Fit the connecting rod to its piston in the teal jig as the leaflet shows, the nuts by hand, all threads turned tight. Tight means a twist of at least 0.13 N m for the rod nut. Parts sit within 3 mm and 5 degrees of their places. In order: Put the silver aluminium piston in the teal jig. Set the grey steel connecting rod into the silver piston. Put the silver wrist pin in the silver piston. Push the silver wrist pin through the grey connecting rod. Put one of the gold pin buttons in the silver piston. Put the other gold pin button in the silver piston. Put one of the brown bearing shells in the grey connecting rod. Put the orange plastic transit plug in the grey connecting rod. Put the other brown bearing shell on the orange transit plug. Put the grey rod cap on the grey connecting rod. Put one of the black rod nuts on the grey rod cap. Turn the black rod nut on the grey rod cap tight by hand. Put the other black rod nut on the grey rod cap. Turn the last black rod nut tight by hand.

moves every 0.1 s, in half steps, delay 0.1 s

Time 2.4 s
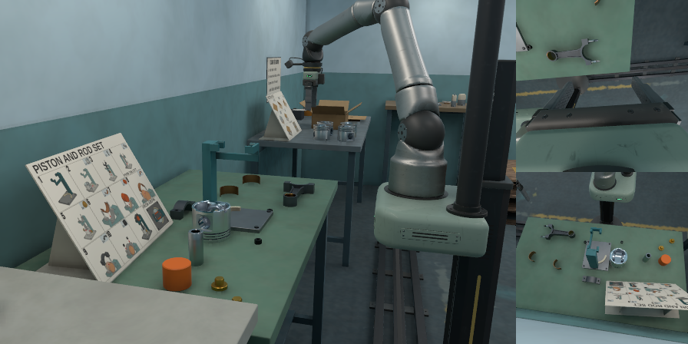C514 R550549690500600500526500596110e597469616

hold
R490486487501508497500
R474466467505518496500
R450454444508528493500
R434454429509534490500
R422462421512538491500
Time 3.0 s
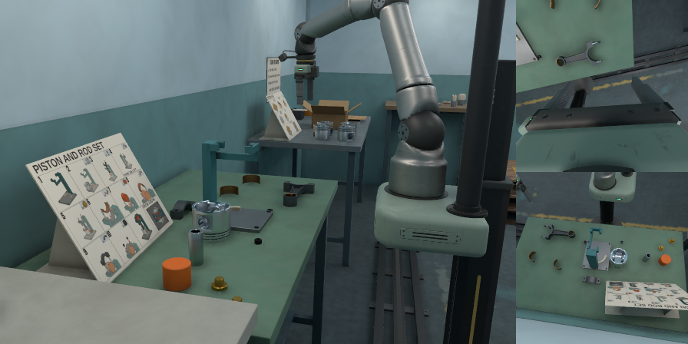C514 R542542681505600504542495591110e594466610

R418470416512540491500
R415480415512540493500
R414488416512538493500
R415494415513538495500
R414502416515540494500
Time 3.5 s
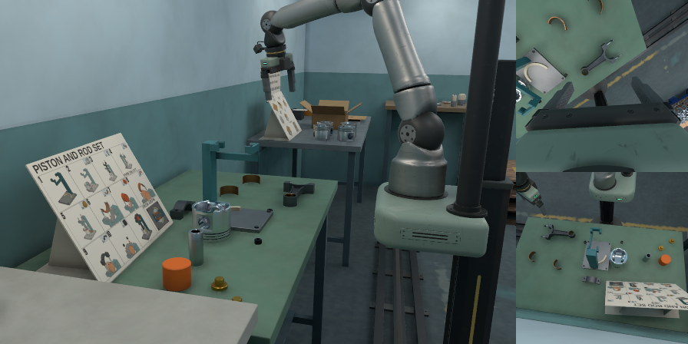C514 R519535658515598512571481568110e584464599

R415508415515540494500
R417512414518538495500e443520490
R418516412518538497500
R420522411519538499500
R423528412519536499500
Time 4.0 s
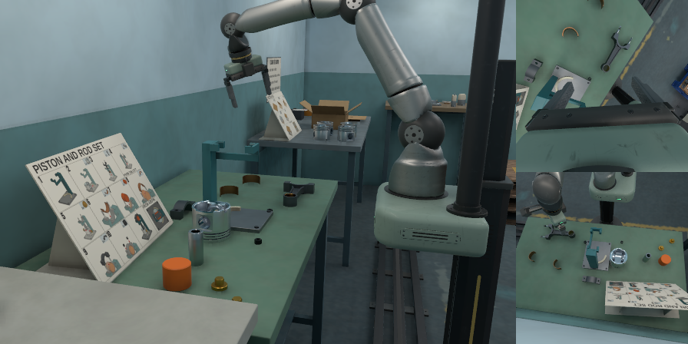C514 R496538633526594521589469533110e568469594

R425532413519536499500
R427540411521538498500
R430544409522536500500
R435548411522534502500
R442554411524536501500
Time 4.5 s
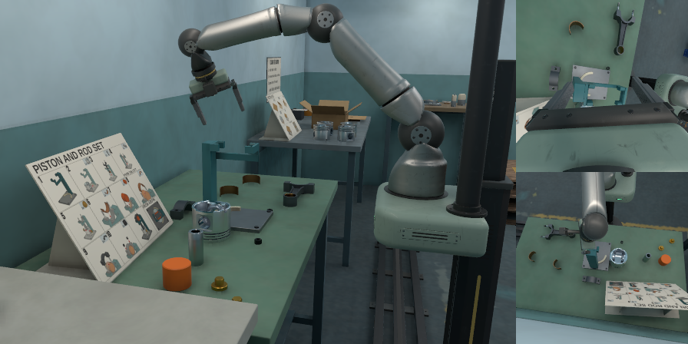C514 R475549608535589529593465494110e546481585

R446562410524534501500
R451566412525532503500
R460572415525534503500e441586448
R467578414525534503500e446594448
R474584418527532504500
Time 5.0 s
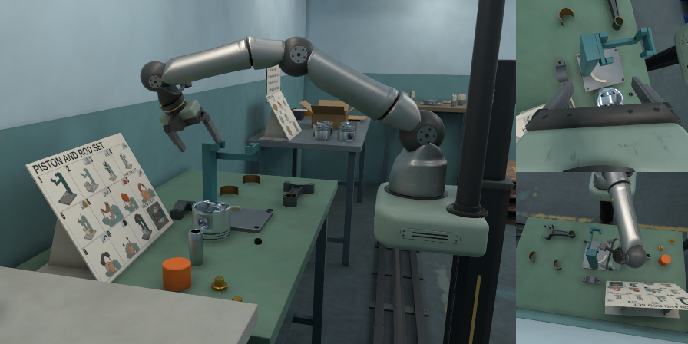C514 R462567584545582536585473456110e527503570

R483588419527530504500
R494592423527530504500
R502596428528530506500
R508588439526524507500
R512570454521520505500
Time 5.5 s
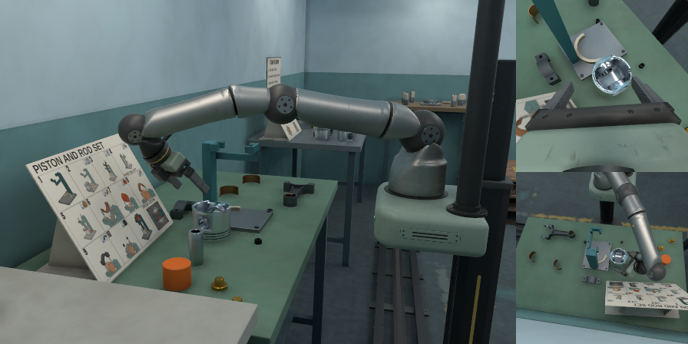C514 R460592562553573543569493428110e517531554

R509544473512512504500
R503518490504504500500
hold
R500500500
R500500500
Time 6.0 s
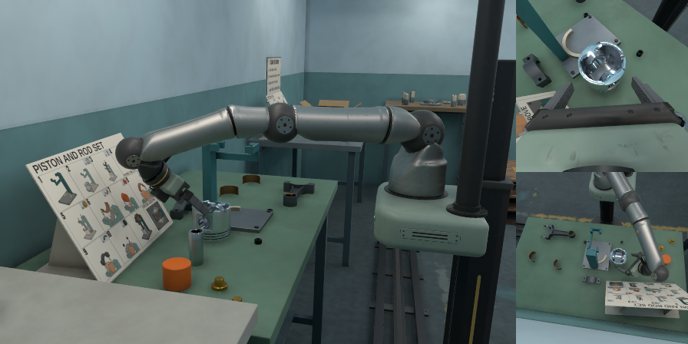C514 R461600557555570545563500423110e516542548

R509512507
R527530520
R536540527
R536542527
R531540524e505468519
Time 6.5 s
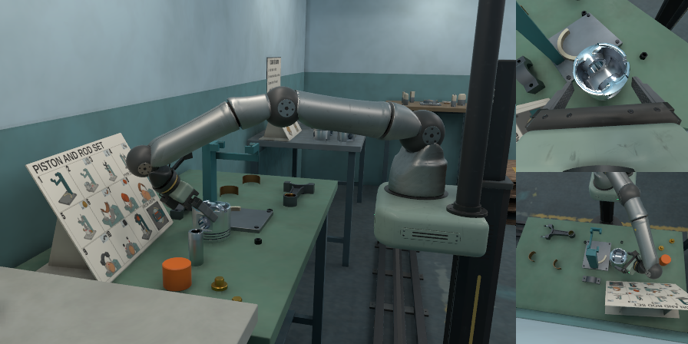C514 R467607561555570545563500423110e517533551

R529536525
R520526518
R509512507
hold
hold
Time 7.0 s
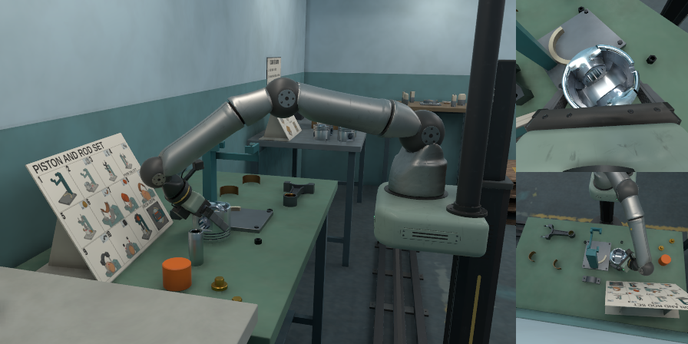C514 R473614566555571545564500423110e518528554

R500498500501500502460
R500500500501500502460
R499500498500500500460
R500500500500500500490
R500500500500500500490
R500500500500500500490
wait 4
R503474497493494498500
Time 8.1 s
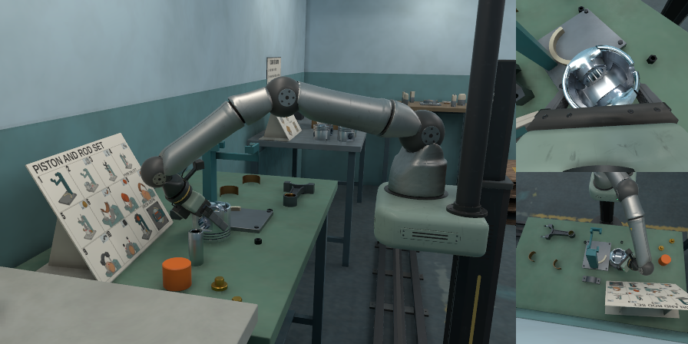C514 R473614566554571545564500423104e518527554

R510450492482486498500
R522448485468472500500
R534462478454456498500
R540470476450446498500e545402549
R541472480451444500500
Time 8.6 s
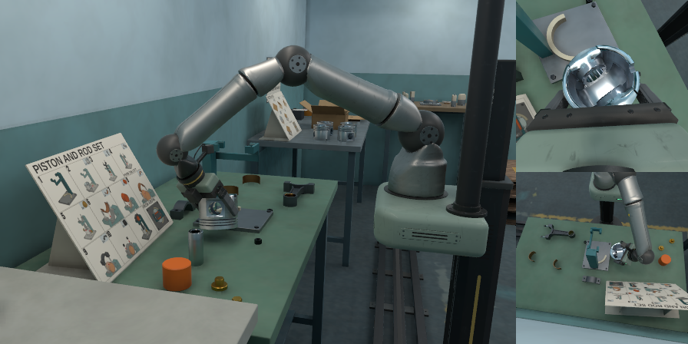C514 R479605562543583536582480446104e524508559

R541474484454442503500
R544476485455438507500
R546478491458436508500
R546480497463436510500
R545480500466436513500e561448558
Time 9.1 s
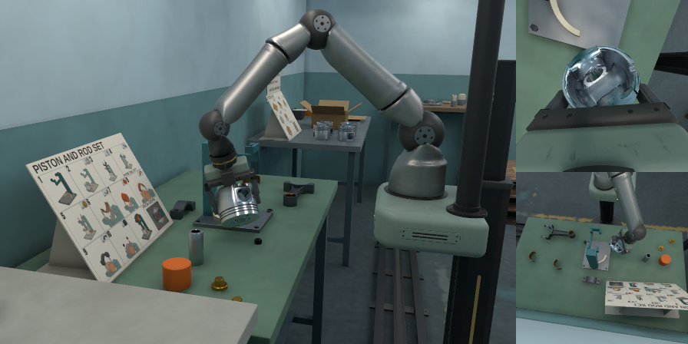C514 R491600558522596516596476513104e539486573

R546482503468436517500
R544484509471434520500
R544486513476432522500
R543488517480432525500
R540490521481434529500e566484565
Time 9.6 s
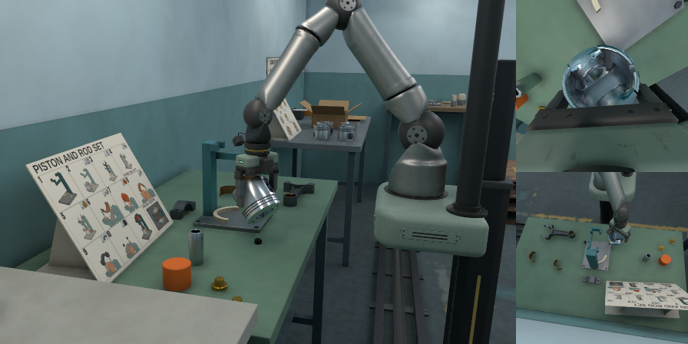C514 R503598560498600496569505573104e558473588

R538492526484434532500e564494572
R536494531488436535500e564504576
R533498534491436538500e563514585
R528500539494436541500e562528594
R520502541497438542500e565542601
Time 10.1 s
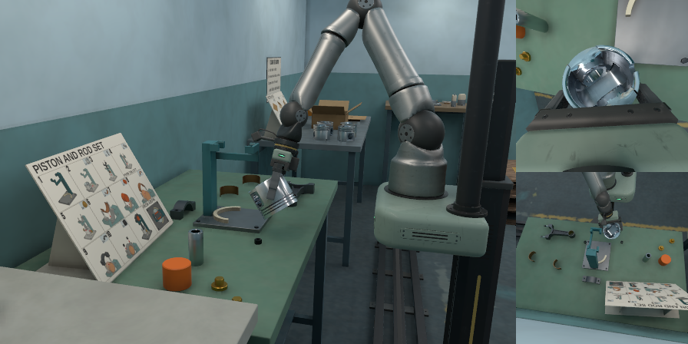C514 R513597568474593474506528596104e576471608

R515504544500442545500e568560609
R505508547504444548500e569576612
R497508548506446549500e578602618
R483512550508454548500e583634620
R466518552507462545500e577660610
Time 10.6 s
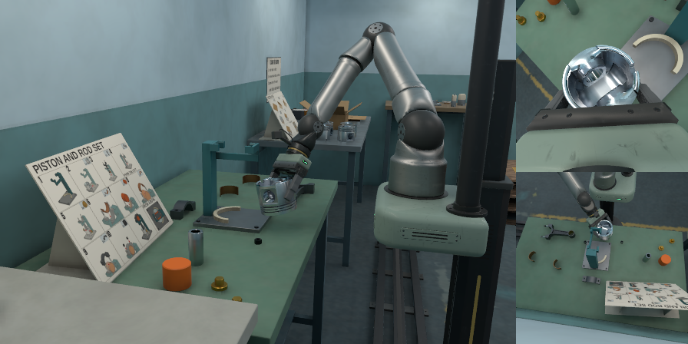C514 R515600581454577456444513582104e595489639

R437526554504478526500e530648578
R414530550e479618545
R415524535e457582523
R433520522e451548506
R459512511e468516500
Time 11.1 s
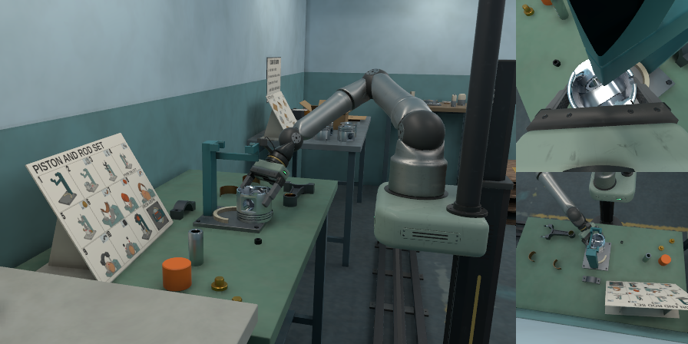C514 R496607593448570451432501573104e600525658

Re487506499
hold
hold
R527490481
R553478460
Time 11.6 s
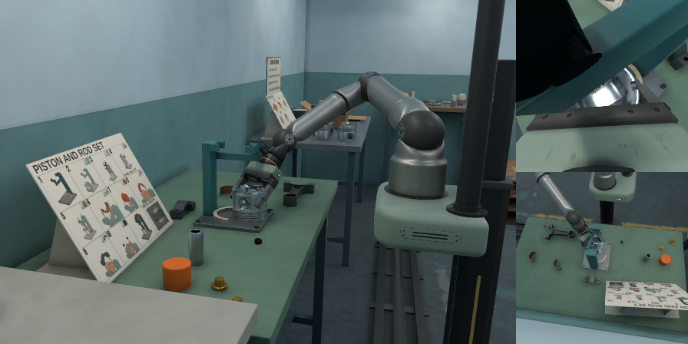C514 R493608594448570452432500574104e596527658

R565470430499498498500
R559468408499496498500
R536472400499496498500e417352391
R515478402e407390384
R491486411497496499460e410422389
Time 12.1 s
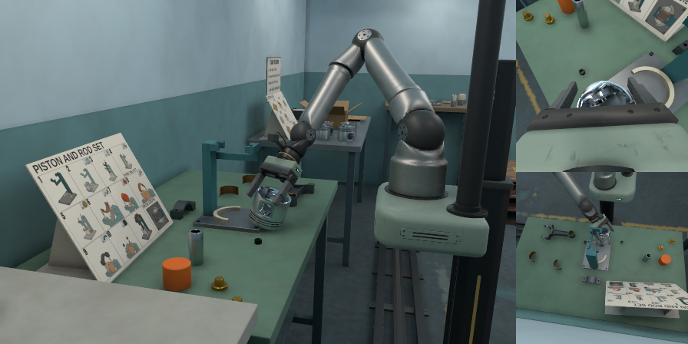C514 R505600573448571452432500573095e587494641

R488492436498496501460e439462431
R492498475500500500460e480490476
R500500500500500500460e497500499
R500500500500500500460e501502504
R500500500500500500474e501500504
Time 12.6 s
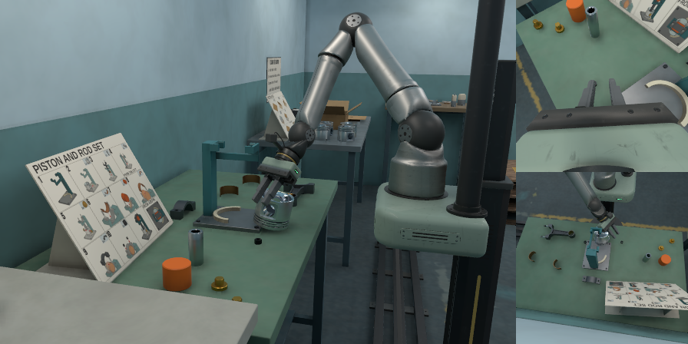C514 R504599563449570450431501572026e574483625

Re501500502
hold
hold
R507488508493500503500
R517476515483498507500e570552586
R521470520479496508500e597592617
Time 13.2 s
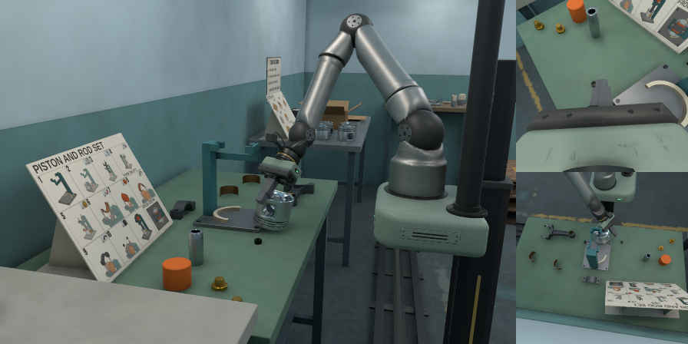C514 R504598563449569449431502572000e577485628

R516470519482496509524e617636629
R519470527485498510500e629668615
R523474532485500510500e627670584
R525476531487500510500e613650548
R525478531486498508532e599626524
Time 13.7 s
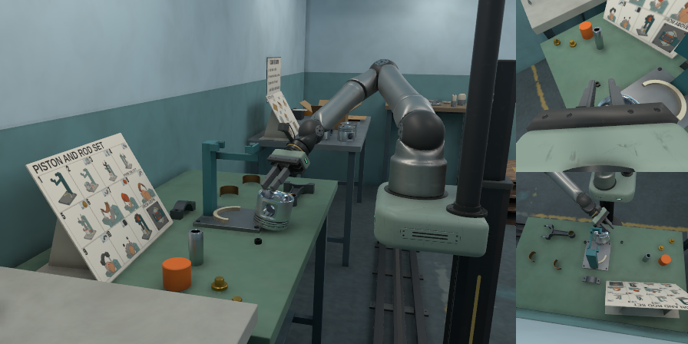C514 R510590570444555438429507570024e608521658

R536478544487498510500e610626502
R550480562488500513535
R558490576492504514500
R557506581502506510525
R544538564511508506500
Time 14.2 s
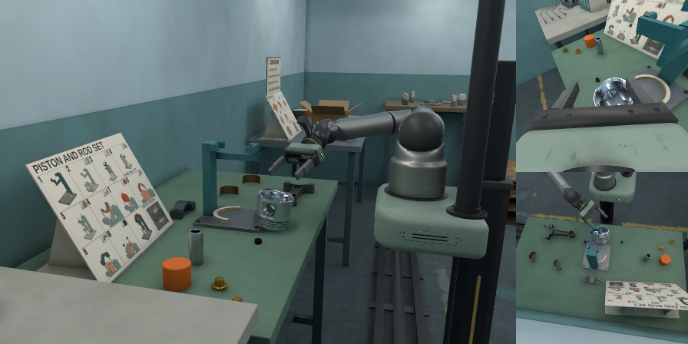C514 R522584585438542433429507570088e643556656

R522570541521512505500
R501574514524512501500e504460500
R490556495521510498500e467424521
R482542486519510499500e431382531
R485526484515508501500
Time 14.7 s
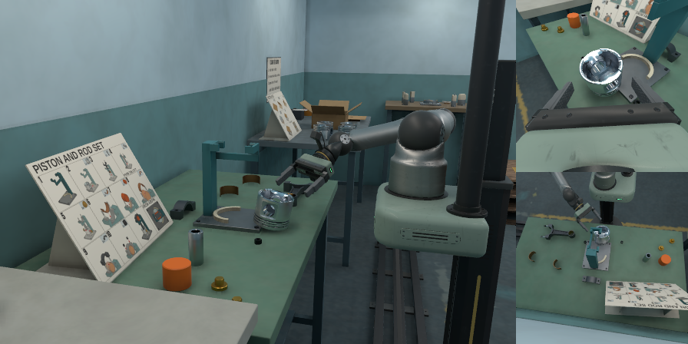C514 R527599594431549447435492576110e652553652

R496508489
hold
hold
hold
R486512491e488538509
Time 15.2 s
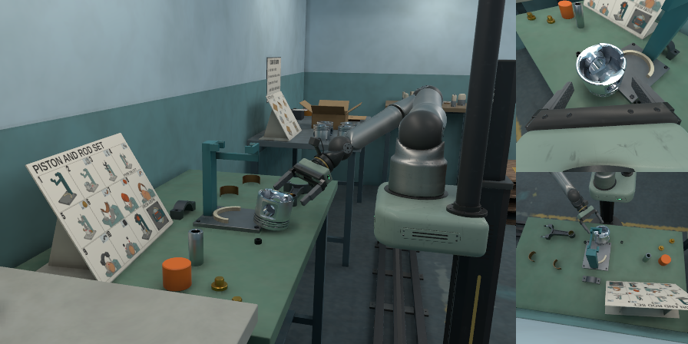C514 R525602592429552453438487577110e642537655

R472522483502504499500e488596513
R465524481502506499500
R466524479
R463526478500502500500
R466526479
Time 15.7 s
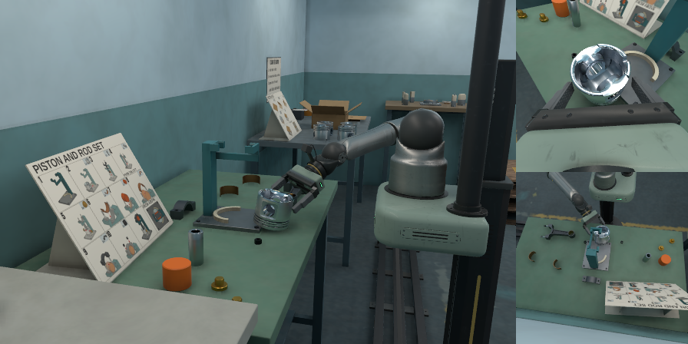C514 R518607588428553455440486579110e638559657

R475520484
R488508492
hold
hold
R500500500500500500460
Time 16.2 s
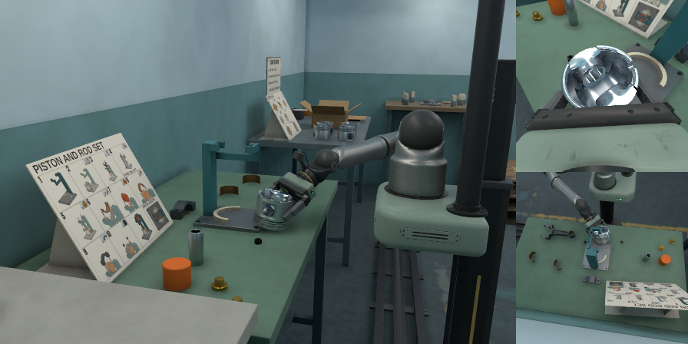C514 R512611584428553455441486579110e632570657

R500500500500500500460
R500500500500500500460
R500500500500500500490
R500500500500500500490
R500500500500500500490
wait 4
R493472505499500498500
R482450509500498494500
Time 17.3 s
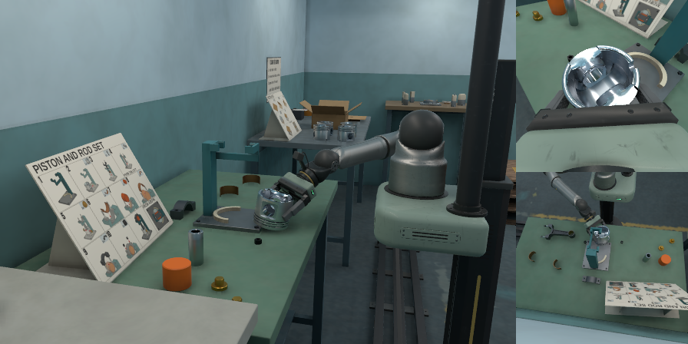C514 R512611584428553455441487579104e632570657

R454466520498492488500
R425492538495488482500e398406518
R418506543495490482500
R433512532495492487500e434512502
R462508519497496493500
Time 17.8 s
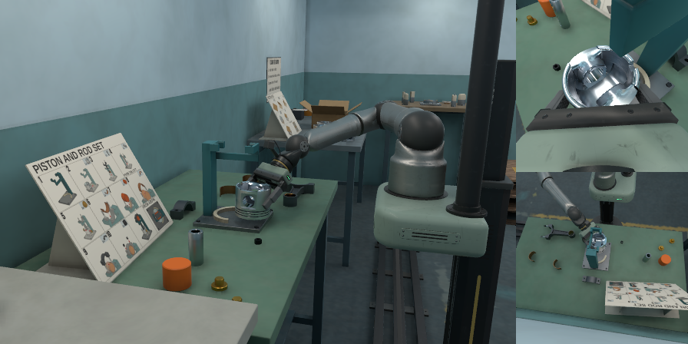C514 R496608592441562448433498574104e612551662

R486500508
hold
hold
R487500505499500503500
R471504507497500503500
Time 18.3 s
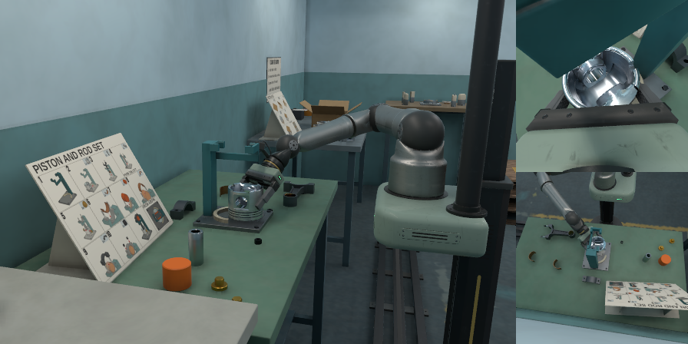C514 R492609594443563447432500573104e606553662

R469504508
R477500507e481518496
R483500507e486516497
R487502505
R493498503
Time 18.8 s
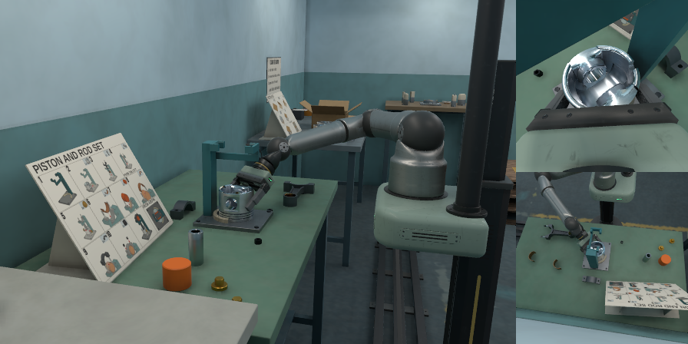C514 R485611595443562446432500573105e601558662

hold
hold
hold
R502502499500500500510
hold
hold
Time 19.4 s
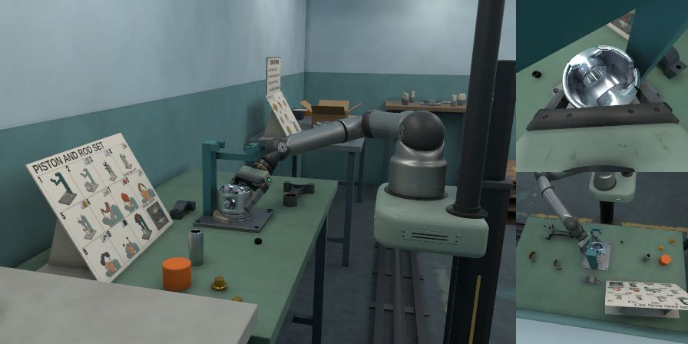C514 R484611596442562446432500573110e600558661

R500502500
R510490509
R527472526
R544458541502498499500
R551454549506498498500e567482502
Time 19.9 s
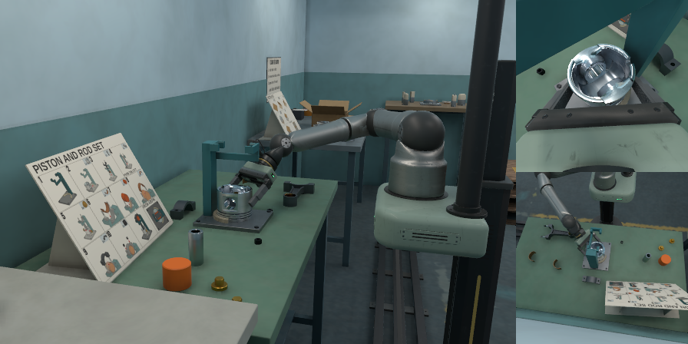C514 R489607600442562447432500573110e605557662

R561464564517492493495e559466498
R572486586535484484500e551438498
R580504600545480478483e541428495
R582514606546476476500e531432492
R583520607546474474484e522430489
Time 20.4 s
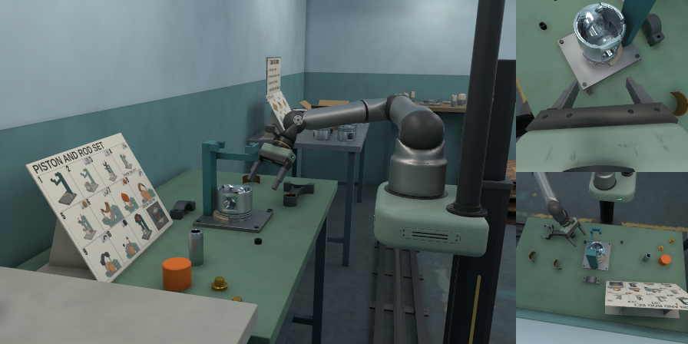C514 R508602622457581460423490563089e620545661

R581526608545472472500e511438489
R580528611544472470489e505446490
R580528611541472467500e496450491
R573524598535474469500e495458491
R557518581528478474500e491468493
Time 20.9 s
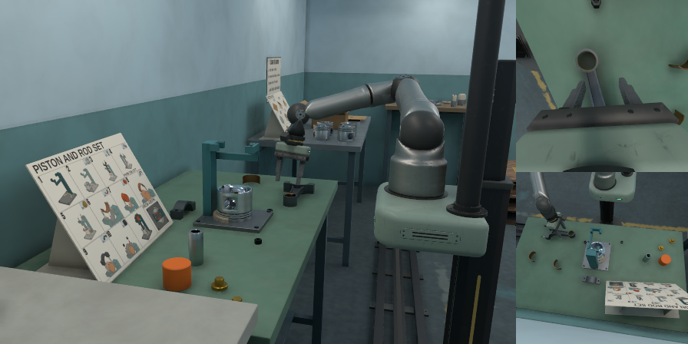C514 R530609651489599489407494536062e624529659

R538512554519484482500
R516504524
hold
hold
hold
hold
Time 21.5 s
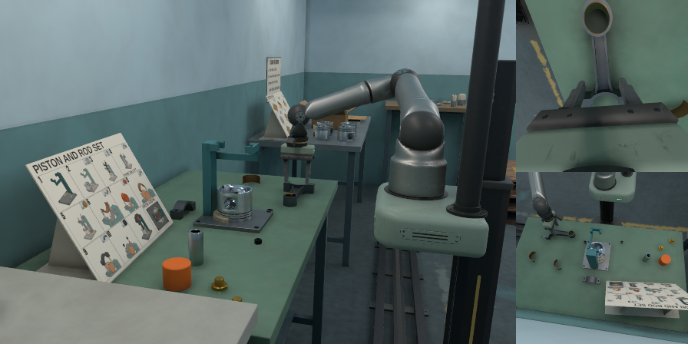C514 R537610661500600500404500527062e623524657

R498524501502500499500
R499546503
R499550503e493530509
R500544500e490530508
R499528498
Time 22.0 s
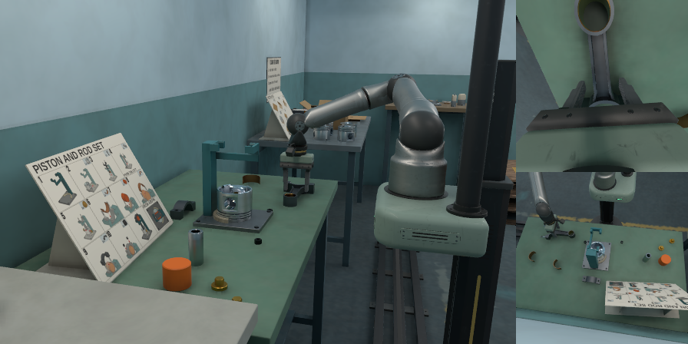C514 R537619661500600500404500527062e622528659

R500508500
hold
R500500500499500498460
R500500500499500498460
R500500500500500500460
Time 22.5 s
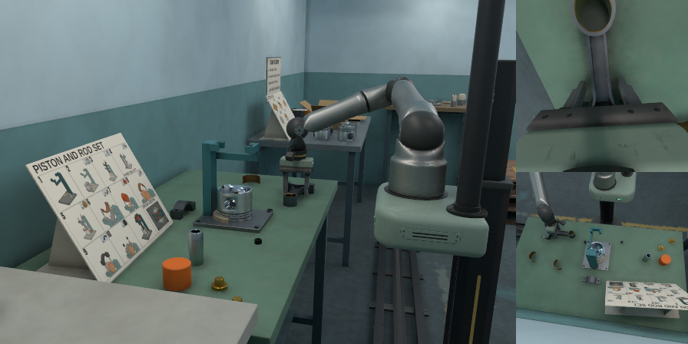C514 R537622661501600500404501526045e621530659

R500498500500500500464
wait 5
R501496502
hold
hold
R503468497502500499500
R508438488508500499500e512454487
R522416462520500496500e510424477
R532404434531500490500e500400466
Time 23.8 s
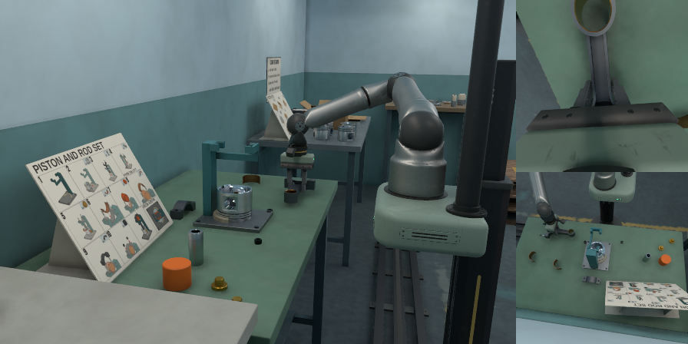C514 R538616660501600503404500527037e622526658

R528404416534500489500e480394459
R518414409537500490500
R506422405537498490500
R496424401536498488500e406416446
R484428397536500488500e383430442
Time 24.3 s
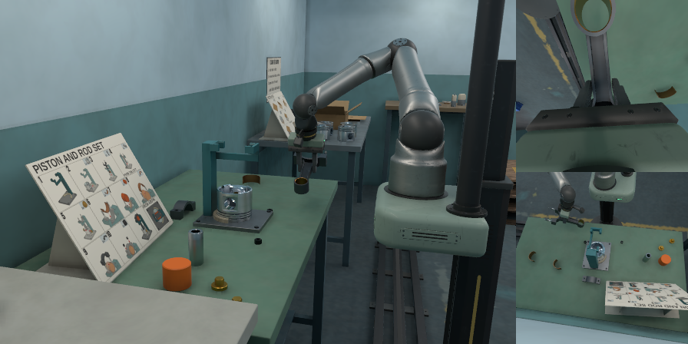C514 R544593638510593535404500527037e613498646

R473432397539500489500e366440432
R465434398539498489500
R458440398537498490500
R448444400537500490500e358488405
R443448402537500490500e363508407
